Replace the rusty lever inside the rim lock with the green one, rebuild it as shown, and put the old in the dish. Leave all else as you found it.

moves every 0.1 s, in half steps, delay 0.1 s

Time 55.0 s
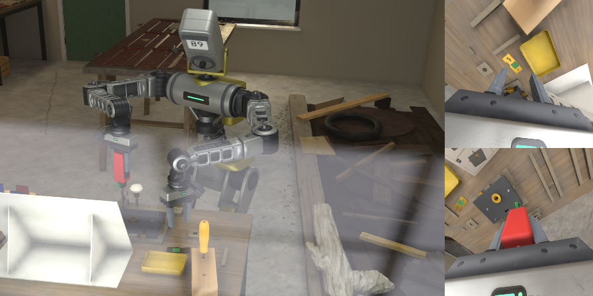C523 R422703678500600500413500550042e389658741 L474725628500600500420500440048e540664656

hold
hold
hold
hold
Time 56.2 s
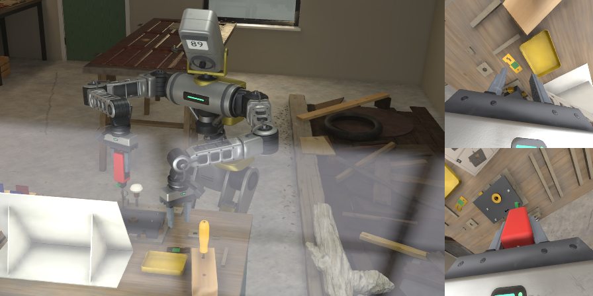C523 R422703677500600500413500549042e388658741 L474725628500600500420500440048e540664656

R544474495
R571484491
R591490486
R600498487
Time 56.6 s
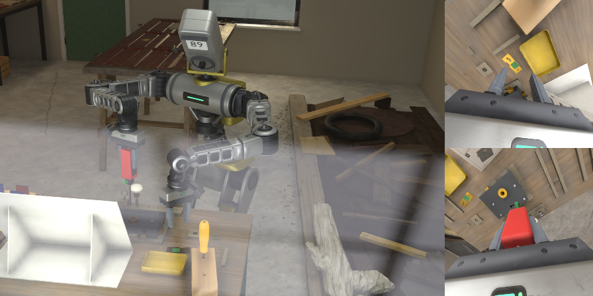C523 R431699676500600500413500549042e393656737 L474725627500600500420500440048e540663656

R592504488
R570508493
R544510495
R523514498500500500500
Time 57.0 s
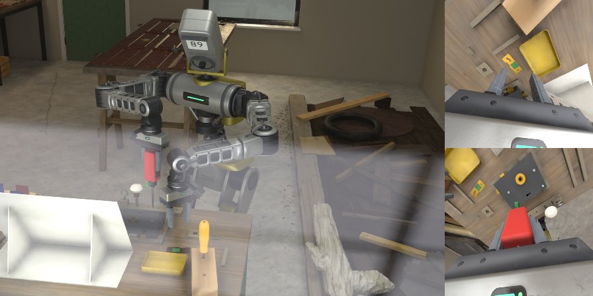C523 R450700674500600500413500549042e404655728 L474725627500600500420500440048e540663656

R507516499
R501518499
R500520500
R500520500
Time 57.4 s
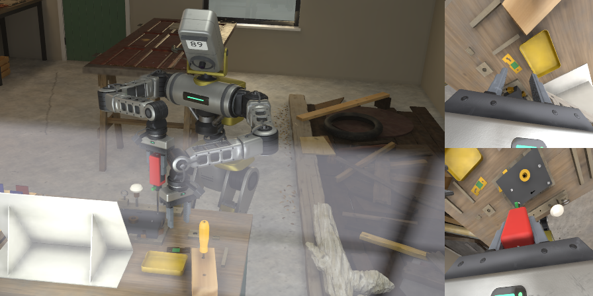C523 R453703673500600500413500549042e405657727 L474725627500600500420500440048e540663656

R500520500
R500522500
hold
hold
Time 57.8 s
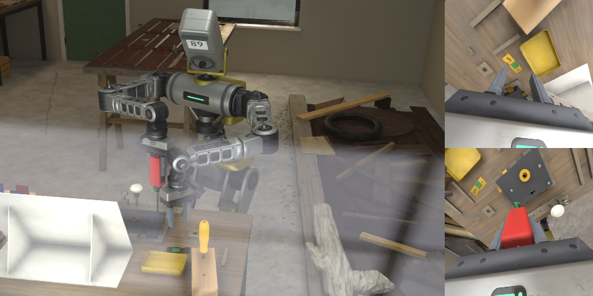C523 R453704673500600500413500549042e406657727 L474725628500600500420500440048e540663656

hold
hold
hold
hold
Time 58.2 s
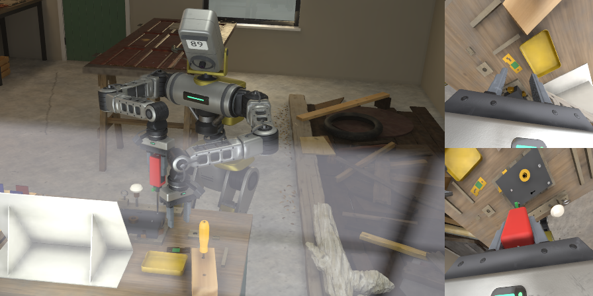C523 R453704673499600500413500549042e406657727 L474725628500600500420500440048e540664656

hold
hold
hold
hold
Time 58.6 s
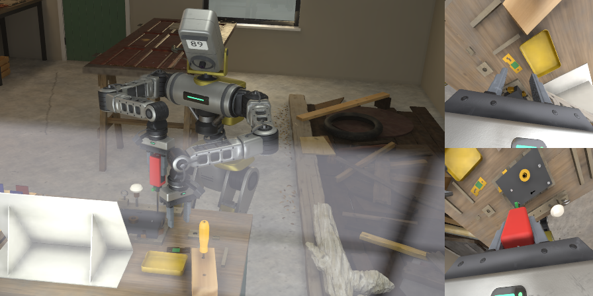C523 R453703673499600500413500549042e406657727 L474725628500600500420500440048e540664656

hold
hold
hold
hold
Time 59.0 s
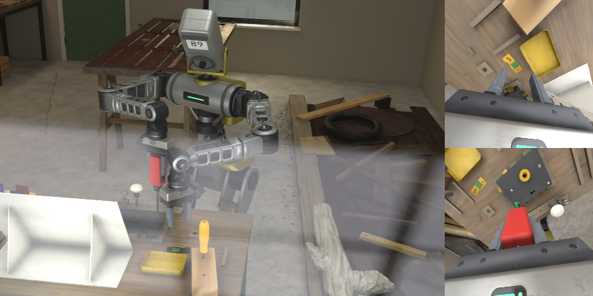C523 R453703673499600500413500549042e406657727 L474725628500600500420500440048e540664656

hold
hold
hold
hold
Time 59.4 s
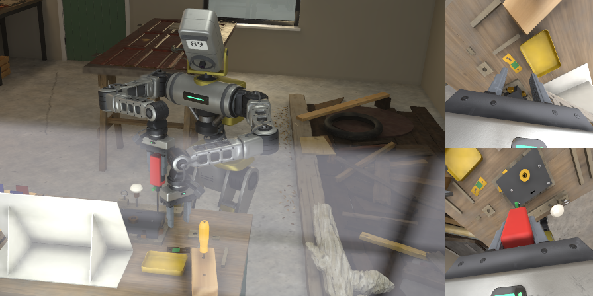C523 R453703673499600500413500549042e406657727 L474725628500600500420500440048e540664656

hold
hold
hold
hold
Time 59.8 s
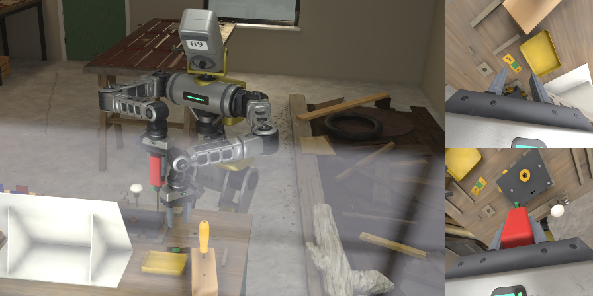C523 R453703673499600500413500549042e406657727 L474725628500600500420500440048e540664656

hold
hold
hold
hold
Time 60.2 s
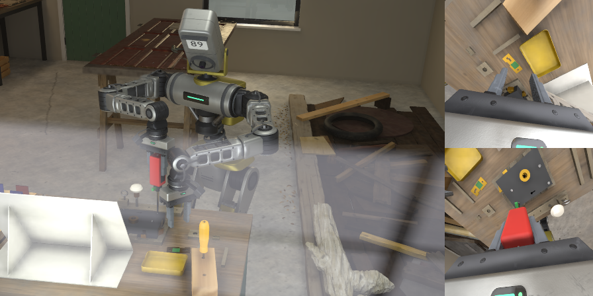C523 R453703673499600500413500549042e406657727 L474725628500600500420500440048e540664656

hold
hold
R499504499
R497484494
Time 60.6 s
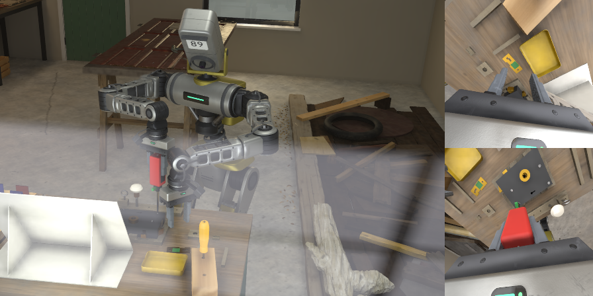C523 R453703673499600500413500549042e406657727 L474725628500600500420500440048e540664656

R493472471
R486470447
R485490440
R486510447
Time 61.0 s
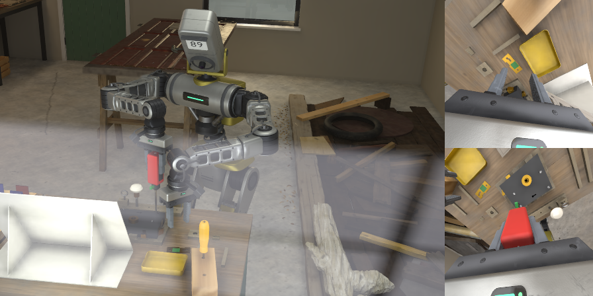C523 R451699667500600500413500549042e409655725 L474725627500600500420500440048e540664656

R491518470
R496518490
R499518499
R500520500
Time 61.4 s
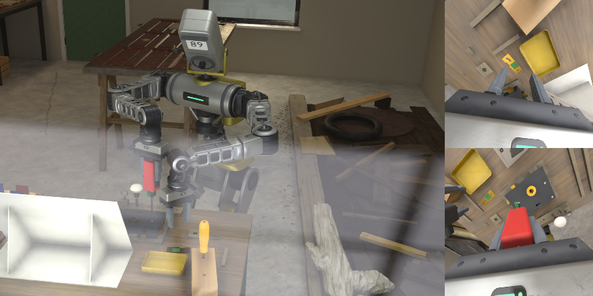C523 R449702660500600500413500549042e414656723 L474725627500600500420500440048e540663656

R503518500
R500520500
hold
hold
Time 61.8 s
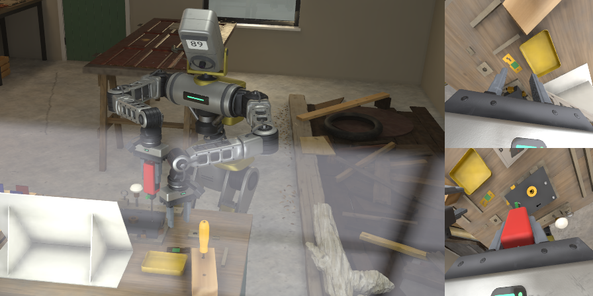C523 R449704660500600500413500549042e414657723 L474725628500600500420500440048e540663656

hold
hold
hold
hold
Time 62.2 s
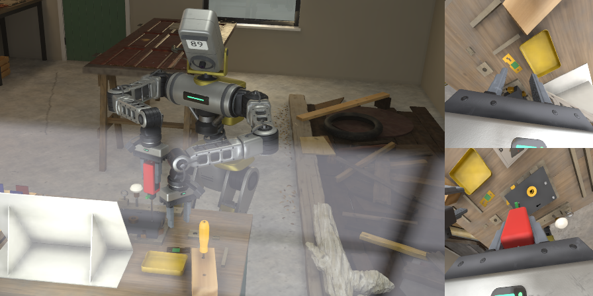C523 R449704660500600500413500549042e414657723 L474725628500600500420500440048e540664656

hold
hold
hold
hold
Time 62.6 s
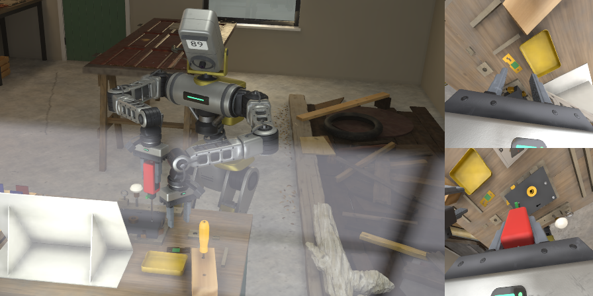C523 R449704660500600500413500549042e414656723 L474725628500600500420500440048e540664656

hold
hold
hold
hold
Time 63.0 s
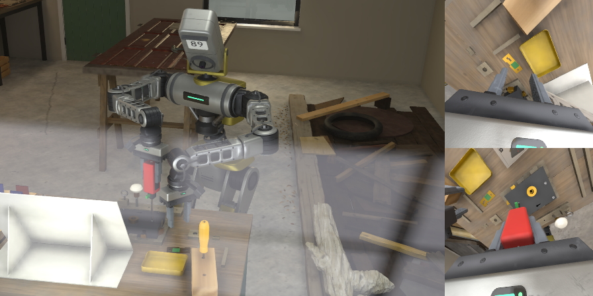C523 R449704660500600500413500549042e414656723 L474725628500600500420500440048e540664656

hold
hold
hold
hold
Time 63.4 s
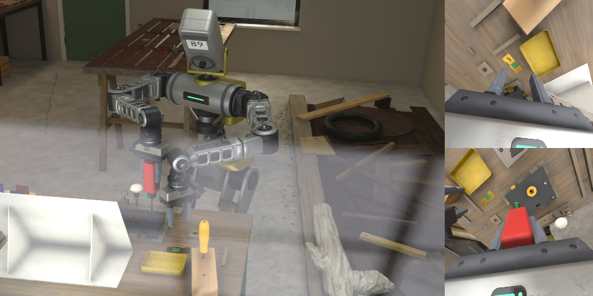C523 R449703660500600500413500549042e414656723 L474725628500600500420500440048e540664656

hold
hold
hold
hold
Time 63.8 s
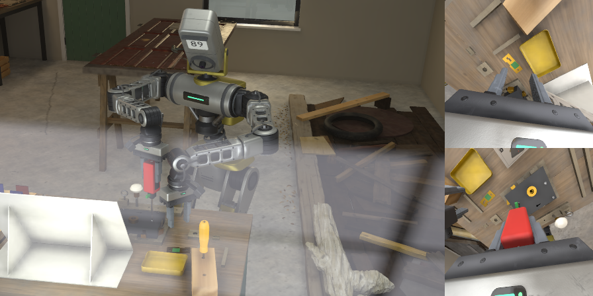C523 R449703660500600500413500549042e414656723 L474725628500600500420500440048e540664656

hold
hold
hold
hold
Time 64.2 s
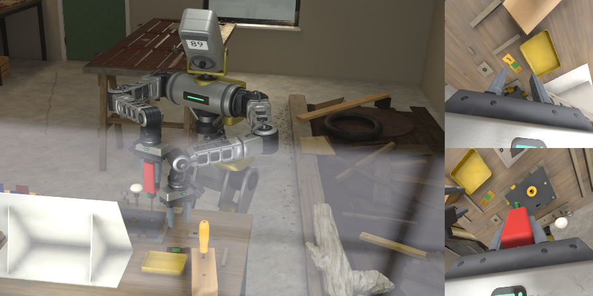C523 R449703660500600500413500549042e414656723 L474725628500600500420500440048e540664656

hold
hold
hold
hold
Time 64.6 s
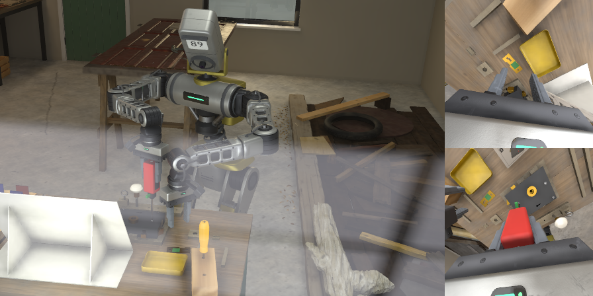C523 R449703660500600500413500549042e414656723 L474725628500600500420500440048e540664656

hold
hold
hold
hold
